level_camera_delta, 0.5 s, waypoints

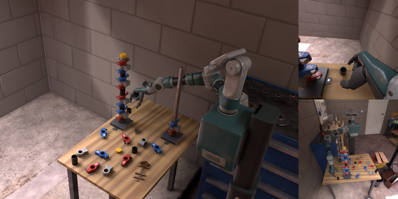R -20 1173 1657, -40 87 -30, -61 -1 80, 38, tips 15 10 125, 15 82 126, 6 44 74, -10 41 66, -21 39 59. Base. Camera 1248, 4 57 82, 100 -6 0

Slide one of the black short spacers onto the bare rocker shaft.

R476544503499497501491t501508499i501489500m500500500r500500500l500499500 B500500500
